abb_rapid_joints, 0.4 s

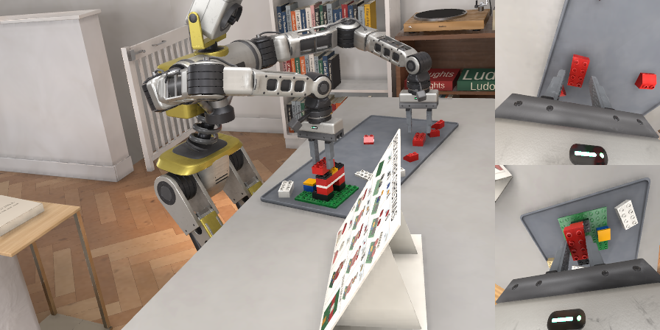R joints 107 23 -112 96 -75 74 -24, 445 -68 115, 0 1 -100, -100 -3 0, 30. L joints 97 57 -112 75 98 -75 -57, 500 399 52, 0 0 -100, -96 -27 0, 46. Torso joints 349. Base. Camera 1234 -1235 717, -62 69 -38, 77 62 -13
T_ROB_R: MoveAbsJ [107.3,22.6,-112.0,95.7,-75.2,73.5,-23.7], vmax, fine, tool0;
T_ROB_R: g_MoveTo 30.4;
T_ROB_L: MoveAbsJ [96.5,56.8,-112.5,75.5,98.1,-74.5,-57.3], vmax, fine, tool0;
T_ROB_L: g_MoveTo 45.7;
Set_torso [348.6];
Set_base [0.0,0.0,0.0];

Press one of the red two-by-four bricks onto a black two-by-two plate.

T_ROB_R: MoveAbsJ [106.7,22.6,-112.3,95.7,-75.7,73.0,-23.7], vmax, fine, tool0;
T_ROB_R: g_MoveTo 1.0;
